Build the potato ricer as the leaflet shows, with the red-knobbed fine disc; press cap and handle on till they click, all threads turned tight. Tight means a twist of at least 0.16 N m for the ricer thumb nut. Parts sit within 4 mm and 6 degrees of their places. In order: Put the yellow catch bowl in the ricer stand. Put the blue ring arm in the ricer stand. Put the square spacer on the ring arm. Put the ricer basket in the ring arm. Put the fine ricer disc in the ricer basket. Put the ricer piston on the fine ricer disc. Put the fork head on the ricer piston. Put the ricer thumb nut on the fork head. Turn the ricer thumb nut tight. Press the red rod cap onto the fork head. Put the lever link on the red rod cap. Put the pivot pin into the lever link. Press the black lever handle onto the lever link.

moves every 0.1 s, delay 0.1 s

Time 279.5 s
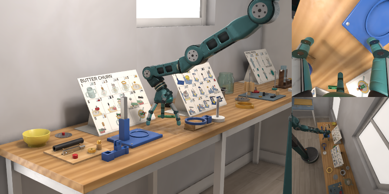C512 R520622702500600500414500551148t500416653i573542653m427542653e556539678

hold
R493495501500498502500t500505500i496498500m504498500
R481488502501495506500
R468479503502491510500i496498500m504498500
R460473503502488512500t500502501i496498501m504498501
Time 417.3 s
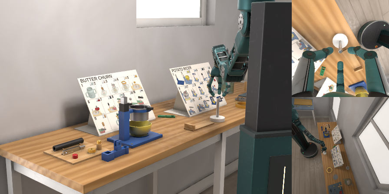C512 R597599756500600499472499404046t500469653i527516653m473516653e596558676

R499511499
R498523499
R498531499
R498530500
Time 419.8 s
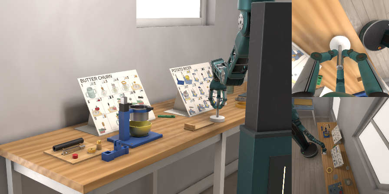C512 R596616755500600500472500404012t500483653i512507653m490506654e596562673

Rt500512495i484491491m513492491
Rt500512494i483490490m514492491
R500498501t500511495i484491491
R499491500
R499483500
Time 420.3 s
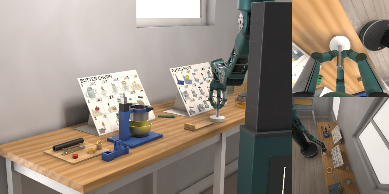C512 R596616756500600500472500404008t500485652i510506653m491505652e596562673

R500477500t500512494i482490489m515491490
R500475500t500513493i481489488m516491489
R500477500t500515492i479488486m518490488
R500482500m519489488
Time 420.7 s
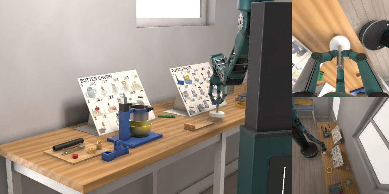C512 R596607756500600500472500404008t500485652i510506653m491505652e595561674

R500490500
Rm518489488
hold
hold
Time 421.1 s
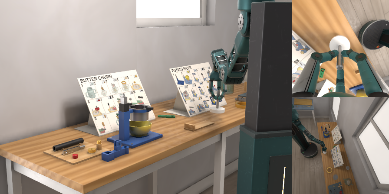C512 R596604756500600500472500404008t500485652i510506653m491505652e595560674

R492489499500498500500
R482477497500496500500
R472468494500494500500
R466465491500493500500
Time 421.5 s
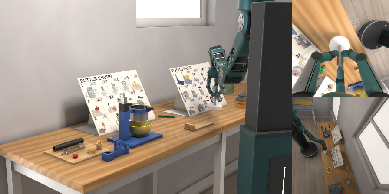C512 R590596754500600500476500403008t500485652i510506653m491505652e592559675

R462463489500491500500i478488485
R460464487500491499500
R459467485500491499500
R458470483499492500500
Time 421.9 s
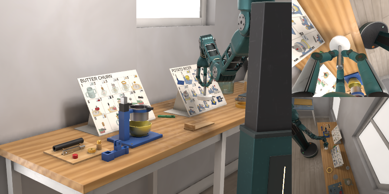C512 R573582749501600501489501401008t500485652i510506653m491505652e584557675

R458473481499492500500
R457475480500491500500
R457478477500491500500
R456480475500491500500
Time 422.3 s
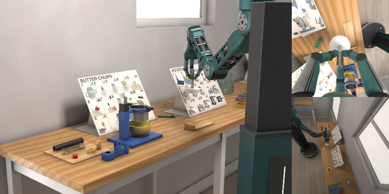C512 R555571741501600501502501400008t500485652i510506653m491505652e574555674

R456484473499491500500
R456486472499491500500
R457489471500491500500
R457491469500491500500
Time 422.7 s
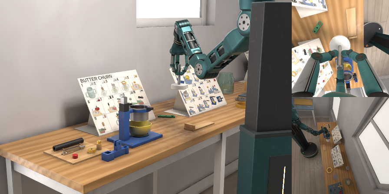C512 R537566729502600502515501401008t500485652i510506653m491505652e564553670

R458495467500490500500
R458497466500490500500i478488485m517489489
R460500465500491500500
R461501464500491500500
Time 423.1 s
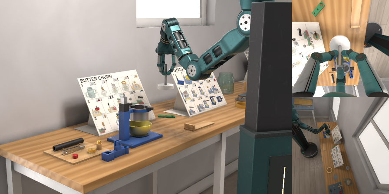C512 R519564715502600502529502404008t500485652i510506653m491505652e554554662

R462504463500490500500
R463506462500490500500
R465509460500490500500
R468511459500490500500
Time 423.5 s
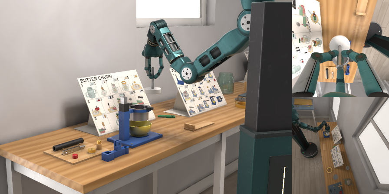C512 R503567699502600503542502409008t500485652i510506653m491505652e547556652

R471514460499490500500
R474515462499490500500
R481513469500492500500i477488485m517489489
R488510478500494500500i477488485m517489489
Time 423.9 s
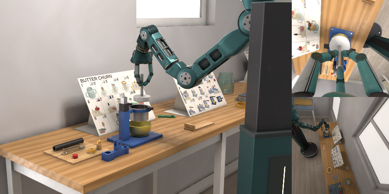C512 R492574683502600503554501416008t500485652i510506653m491505652e544560642

R495504488i477488485m517489489
R499501496i478488484m517489488
Ri478488484m517489488
Ri477488484m517489488
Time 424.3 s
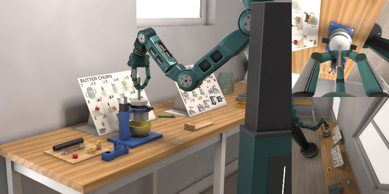C512 R491575680502600503556501417008t500485652i510506653m491505652e544560641

Rt499516492i478489485m516489489
Rt499516492i478489485m516489489
R500499499t499516492i478489485m516489489
R500499498i477489485m516489489
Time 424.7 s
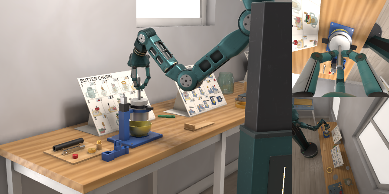C512 R491575680502600502556501417008t500485652i510506653m491505652e544560641

R500502498501500500500i477489485m516489489
R500506499i477489485m516489489
R500509499t499516491i477489484m516489489
R501509500t499516491i477489484m516489489
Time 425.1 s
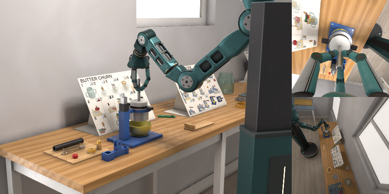C512 R491578680502600503556502417008t500485652i510506653m491505652e545562640

R501509500t499516491i477489484m516489489
R500511500t499516492i477489484m516489489
R500515499t499516492i477489484m516489489
R500520499t499516492i477489484m516488489
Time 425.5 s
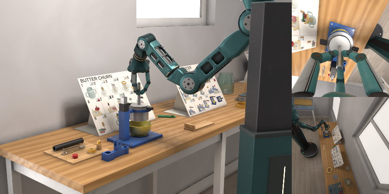C512 R491583680502600503556502417008t500485652i510506653m491505652e547564639

R500521499t499516491i477489484m516488489
R500516500t499516491i477489484m516488489
R501511500t499516491i477489484m516488489
R501508500t499516492i477489484m515488489
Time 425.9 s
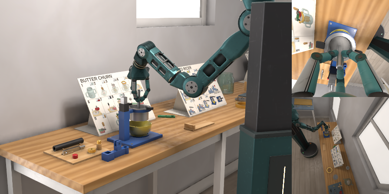C512 R491590679502600503556501417008t500485652i510506653m491505652e550567637

R500506500t499516492i477489484m515488489
Rt499516492i477489484m515488489
Rt499516492i477489484m515488490
Rt499516492i477489484m515488490
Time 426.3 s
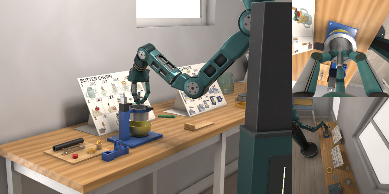C512 R491592680502600503556502417010t500484652i511506653m490506652e551567637

Rt499516492i477489484m515488490
Rt500508496i488494493m508494495
Rt500500499i499500500m501500500
Rt500499500i501500500m499500500
Rt500499500i501501500m499501500
R500501500t500499500i501501500m498501500
Rt500498500i502501500m498501500
Rt500491500i510506499m491505500
Rt500490500m490506500
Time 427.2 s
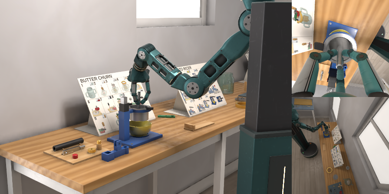C512 R491592679502600503556502417018t500480653i514508653m487508652e551567637

Rt500494500
Rt500499500
hold
Rt500501500
hold
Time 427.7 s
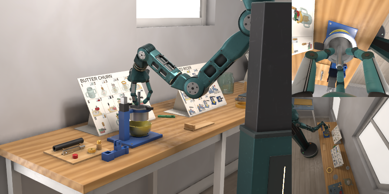C512 R491592679502600503556502417034t500475653i522513652m479512653e551567637

hold
R500485499
R499470498t500498500i502501500m497502500
R497460496t500492500i507504500m492504500
R496458491500501500500t500487500i512507500m488507500
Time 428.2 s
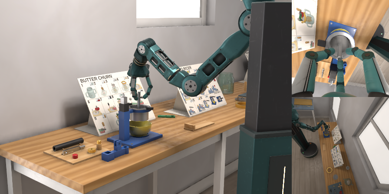C512 R490582679502600503556502417039t500472653i524514652m476514653e547564638

R490459478499503500500t500483500i515509500m485508500
R485466464499505500500t500482500i516509500m484509500
R481475454499506500500i512507500m488507500
R479485450499506500500i507504500
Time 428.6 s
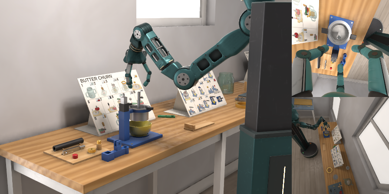C512 R485568665501600502551502414079t500451653i541524653m459524653e537557633

R478497449499506500500
R478508449499506500500
R480518452499505500500
R481526455500505500500
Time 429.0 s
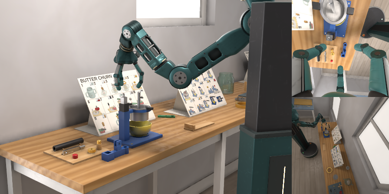C512 R476570644501600501544501410085t500450653i544525653m456525653e533555621

R483534459500505501500
R484538463499504501500
R487543467499504501500
R488547470499503501500
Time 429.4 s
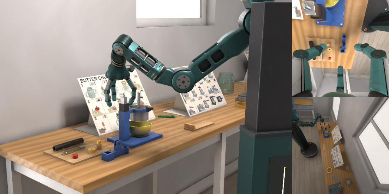C512 R469586628501600501537500407085t500450653i544525653m456525653e534557611

R489549474499503501500
R490550477499503500500
R492550480500503501500
R493548483500503501500
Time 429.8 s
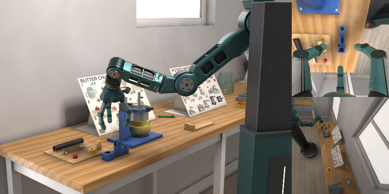C512 R465607618501600500533500406085t500449653i544525653m456525653e535558606

R495540487
R496528491
R498515496
R500504499
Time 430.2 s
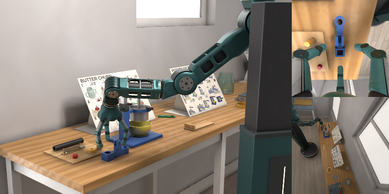C512 R463620614501600500532500405085t500450653i544525653m456525653e534556604

hold
hold
R500507501
R500515501
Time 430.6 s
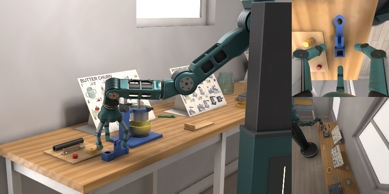C512 R463621614500600500532500405085t500450653i544525653m456525653e534557604

R500519502
R500520502
R501518501
R501514501
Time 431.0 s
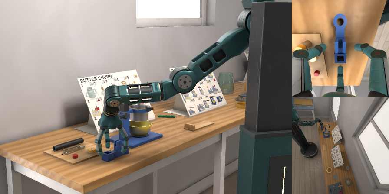C512 R463629614501600500532500405085t500450653i544525653m456525653e532555604

R500507500500500501500
hold
hold
Rt500503500i498499500m502499500
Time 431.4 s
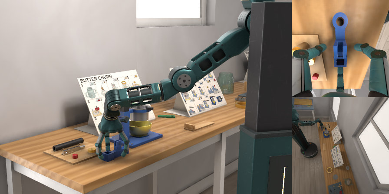C512 R463631614500600500532500405084t500450653i544525653m456525653e532554604

Rt500505500i496498500m504498500
Rt500505500
Rt500505500i496497500m504497500
Rt500505500i496497500m504497500
Rt500505500i496497500m504497500
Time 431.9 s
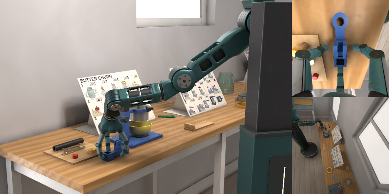C512 R463631614500600500532500405073t500456653i539522653m461523653e532554604

Rt500505500i496497500m505497500
Rt500506500i496497500m505497500
Rt500506500i495497500m501500500
Rt500506500i495497500
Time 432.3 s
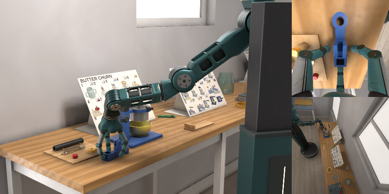C512 R463631614500600500532500405061t500463653i534520653m465520653e532554604

R501500501t500506500i495497500
Rt500506500i495497500
Rt500506500i495497500
R500500500t500506500i495497500
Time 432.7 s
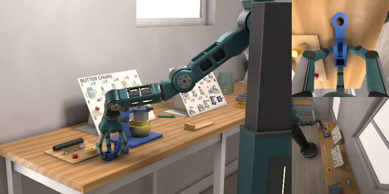C512 R463631615500600500532500405053t500471653i528516653m463521653e532555604

Rt500506500i495497500
Rt500506500i495497500
Rt500506500i495497500
Rt500506500i495497500
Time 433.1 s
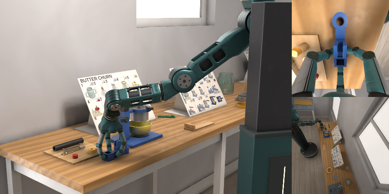C512 R463631614500600500532500405043t500478653i522513653m463521653e532554604

Rt500506500i495497500
Rt500500499i495497500
Ri495497500
Rt500507497i493496497m508496498
Rt500517493i484491490m518489494
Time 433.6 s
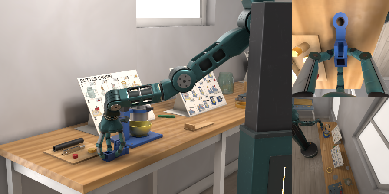C512 R463631614500600500532500405039t500480652i518510653m463521653e532554604

Rt500520491i480488487m523486492
R500498500
R500491500
R500483500t500518491i480488487m522487492
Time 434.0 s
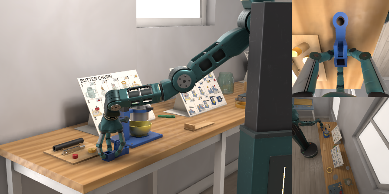C512 R463630614500600500532500405034t500483652i517510652m466520652e533555604

R500477500t500519491i479487487m522487492
R501475500m523486492
R501478500t500521489i476486484m525484490
R500483500t500523487i473484481m528483488
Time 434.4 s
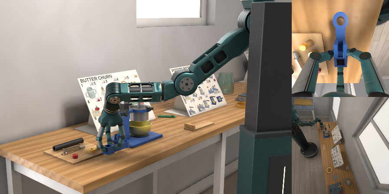C512 R463621614499600500532500405034t500483652i517510652m466520652e535558605

R500491500t500524487i473484481m529482488
R500496500i473484481m528482488
Ri473484481m528483488
hold
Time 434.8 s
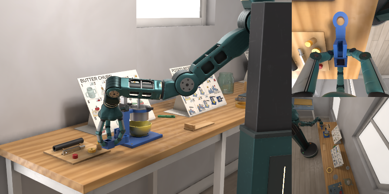C512 R463618614500600500532500405033t500483652i517510652m466519652e535558605

R501497501
R500486503i473483481m528482488
R500472506
R501459509i473483481m528482488
R502452512i473483481m528482488
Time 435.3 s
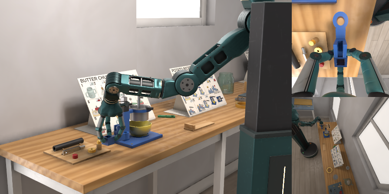C512 R463611616499600500532500405033t500483652i517510652m466519652e535558606

R502448514i473483481m528482488
R501447516501500499500i473483481m528482488
R501448518i473483481m528482488
R502449521i473483481m528482488
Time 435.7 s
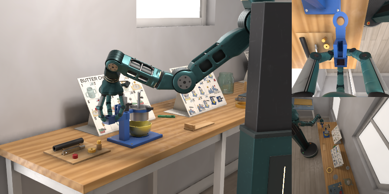C512 R464589622500600500532500405033t500483652i517510652m466519652e531553609

R503451524i474483481m528482488
R502453528501500500500i474483481m528482488
R503458533i474483481m528482488
R504464538i474483481m528482488
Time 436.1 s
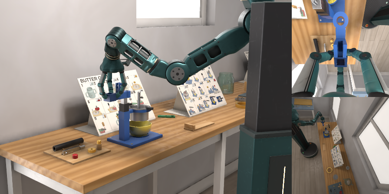C512 R465569633499600501532501405033t500483652i517510652m466519652e526546615

R504476545501500500500i474482481m528482488
R504489549i474482481m528482488
R505506549i474482481m528482488
R504518543501500500500i474482481m528482488
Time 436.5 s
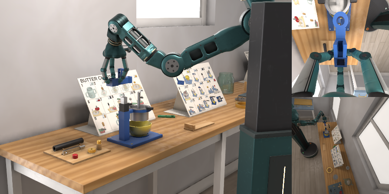C512 R466561652499600502532502405033t500483652i517510652m466519652e526543626

R504522531i474482481m528482488
R502518519i474482481m528482488
R501510508i474482481m528481488
Rt500523487i474482481m528481488
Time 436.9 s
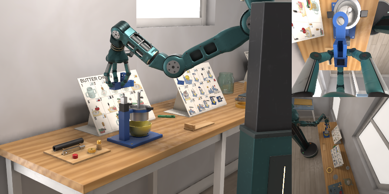C512 R467570664500600502532502405033t500483652i517510652m466519652e529546631

Ri474482481m527481488
R501498500501501500500i474482481m527481488
Ri474482481m527481488
Ri474482481m527481488
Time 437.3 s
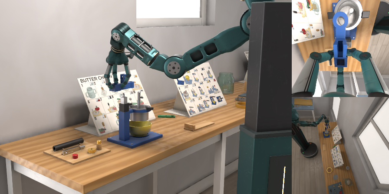C512 R467570664499600503531503405033t500483652i517510652m466519652e529546631

R502499499i474482481m527481488
R510501500i474482480m527481488
R519503501i474481480m527481488
R523503502i474481481m527481488
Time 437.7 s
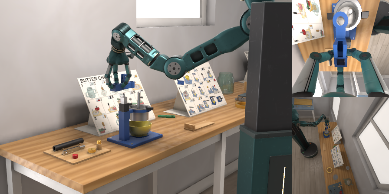C512 R470571664499600503531503405033t500483652i517510652m466519652e531549631

R521503502i474481481m527481488
R513507501i474481481m527481488
R505510500i474481481m527481488
R500510500i474481481m527481488
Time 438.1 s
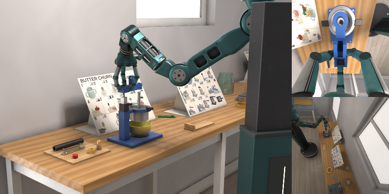C512 R477573665499600503531503405033t500483652i517510652m466519652e535554631

R499508500i474481481m527481488
R500507500i474481481m527481488
R501507500i475481481m527481488
R501507500i475481481m527481488
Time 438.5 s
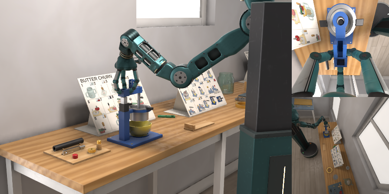C512 R477577665499600503531503405033t500483652i517510652m466519652e536556631

R500506500i475481481m527480488
R500504500i475481481m527480488
Ri475481481m527480488
Ri475481481m527480488
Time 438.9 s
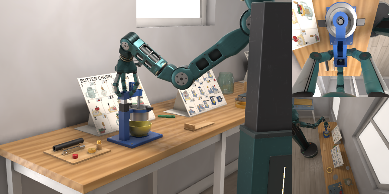C512 R477580665500600503531503405033t500483652i517510652m466519652e537557630

Ri475480481m527480488
Ri475480480m527480488
Ri475480480m527480488
R501502500i475480480m527480488
R501508500i475480480m527480488
R501512500i475480481m527480488
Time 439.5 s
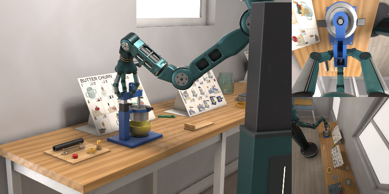C512 R477581665499600503531503405033t500483652i517510652m466519652e537558630

R500511500i475480481m527480488
R500507500i475480481m526480488
R501503500i475480480m526480488
Ri475480480m526480488
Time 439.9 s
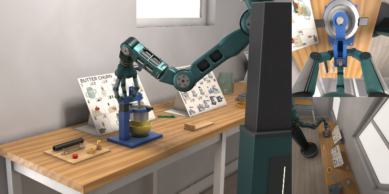C512 R477585665499600503531503405033t500483652i517510652m466519652e538559630

Ri475480480m526480488
Ri475480480m526480488
Rt500512495i487489492m514489496
Rt500499500i499500500m500500501
Ri501500500m499500500
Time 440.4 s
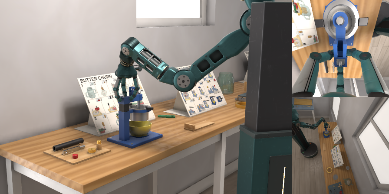C512 R477585665499600503531503405035t500482653i517510652m466520652e538559630

Rt500499500i501501500m499501500
Rt500499499i501501499m499501499
Rt500498500i502501500m498501500
R500500500t500487499i511507500m493504500
Rt500478499i516509500m488507500
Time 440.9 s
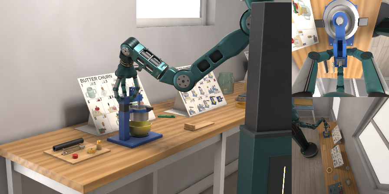C512 R477585665500600503531503405045t500476653i521512652m462522652e538559630

Rt500478500i518510500m485509500
R500500500t500484500i514508500m487507500
Ri509505500m493504500
Rm499501500
